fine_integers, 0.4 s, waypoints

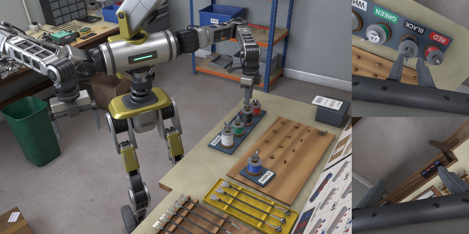R 352 -305 291, 0 0 -100, 0 100 0, 110. L 249 406 141, 0 0 -100, -64 77 0, 27. Base. Camera 1229 -304 868, -77 29 -56, 39 92 -7
35230,-30511,29098,1,31415,5,11000,24917,40622,14130,10661,-29542,8,2677,0,0,0

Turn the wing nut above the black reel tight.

35216,-30501,29109,2,31414,2,11000,24532,41021,14274,10606,-29566,7,2677,-20,0,0
